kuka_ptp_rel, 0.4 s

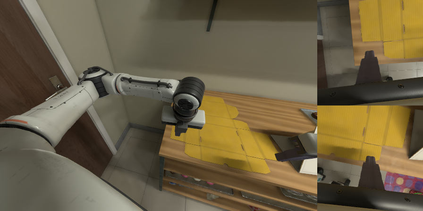R joints 102 60 -103 109 87 -73 32, 499 -273 950, 25 8 -96, 29 -96 0, 0. L joints 84 28 -82 117 73 -101 103, 424 92 950, 25 8 -97, 30 -96 0, 0. Torso joints 365. Base. Head 28 41. Camera 145 39 1342, 67 35 -66, 47 -89 0

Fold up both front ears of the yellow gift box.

R: PTP_REL {A1 -0.04, A2 -0.17, A3 0.03, A4 -0.21, A5 0.03, A6 0.01, A7 -0.04}
R: GRIP(0.3)
L: PTP_REL {A1 -0.02, A2 0.22, A3 0.03, A4 0.05, A5 -0.01, A6 0.04, A7 -0.16}
SET_base({forward 0.0, left 0.0, turn_left -1.50})
